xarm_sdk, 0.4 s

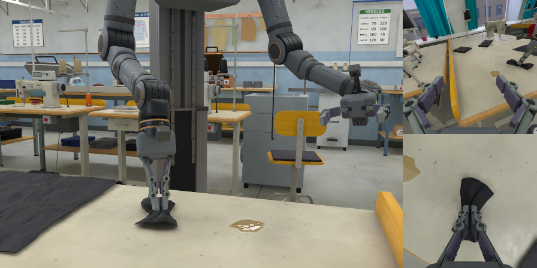R 411 -275 29, 32 -6 -95, -20 -98 0, 3. L 542 120 196, 51 -84 -21, -86 -49 -13, 106. Camera 1105 -550 287, -87 47 -15, 47 88 1
right.set_servo_cartesian([410.8, -274.5, 29.3, -179.8, -18.8, -11.9])
right.set_gripper_position(25)
left.set_servo_cartesian([541.6, 119.7, 195.5, -147.5, -75.8, -92.2])
left.set_gripper_position(850)

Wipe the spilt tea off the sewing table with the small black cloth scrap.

right.set_servo_cartesian([461.6, -210.9, 29.4, -179.9, -20.5, 7.5])
right.set_gripper_position(10)
left.set_servo_cartesian([541.7, 120.0, 195.4, -147.3, -75.8, -92.4])
